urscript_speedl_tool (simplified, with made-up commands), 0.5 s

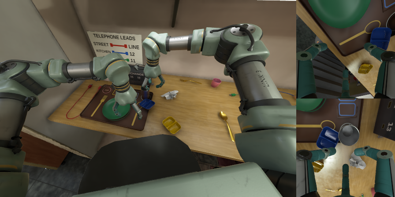R 24 404 451, 0 100 1, 68 -1 73, 50, tips 0 -35 138, 28 16 135, -28 16 136. L -85 417 281, 9 99 -5, 22 3 98, 104, tips 0 60 146, 51 -30 146, -52 -30 147. Base. Head -9 49. Camera 1327, 0 75 66, 100 0 0

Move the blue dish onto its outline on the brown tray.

right: speedl(in_tool([-0.230, 0.075, -0.003, 0.01, 0.01, -0.06]), a=5)
right: rq_move(193)
right: set_thumb([0.000, 0.002, 0.005])
right: set_index([-0.010, -0.004, -0.001])
right: set_middle([0.009, -0.006, 0.000])
left: speedl(in_tool([-0.037, 0.151, 0.045, 0.08, -0.20, 0.65]), a=5)
left: rq_move(69)
left: set_thumb([0.000, 0.000, 0.000])
left: set_index([0.000, 0.000, 0.000])
left: set_middle([0.000, 0.000, 0.000])
set_base([0.000, 0.000, 0.000])
set_head([0.00, 0.00])
